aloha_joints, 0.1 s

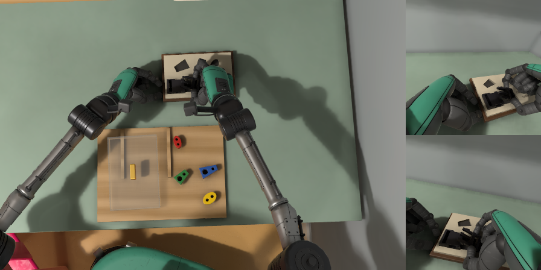R joints 66 9 -79 50 63 -25 39, 644 82 20, -1 50 -87, 97 20 10, 14, tips 17 27 106, 18 66 108, 6 44 65, -10 41 58, -21 40 53. L joints 25 32 -28 86 38 -36 57, 607 163 17, 24 -65 -73, -94 -35 0, 5, tips 15 -32 124, 15 -61 126, 7 -44 74, -10 -40 66, -22 -39 60. Torso joints 280. Base. Camera 280 -56 1352, 19 6 -98, 30 -95 0
[0.435, 0.563, -0.496, 1.503, 0.662, -0.627, 0.991, 0.05, 0.015, -0.032, 0.124, 0.015, -0.061, 0.126, 0.007, -0.044, 0.074, -0.010, -0.040, 0.066, -0.022, -0.039, 0.060, 1.143, 0.156, -1.370, 0.879, 1.102, -0.445, 0.679, 0.14, 0.017, 0.027, 0.106, 0.018, 0.066, 0.108, 0.006, 0.044, 0.065, -0.010, 0.041, 0.058, -0.021, 0.040, 0.053, 0.280, 0.000, 0.000, 0.000]

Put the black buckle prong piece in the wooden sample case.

[0.435, 0.564, -0.496, 1.502, 0.663, -0.627, 0.990, 0.05, 0.015, -0.032, 0.124, 0.015, -0.061, 0.125, 0.007, -0.044, 0.075, -0.010, -0.040, 0.066, -0.021, -0.039, 0.059, 1.175, 0.144, -1.380, 0.868, 1.128, -0.508, 0.638, 0.00, 0.017, 0.032, 0.104, 0.019, 0.058, 0.105, 0.006, 0.045, 0.063, -0.010, 0.042, 0.056, -0.021, 0.041, 0.052, 0.280, 0.000, 0.000, 0.000]
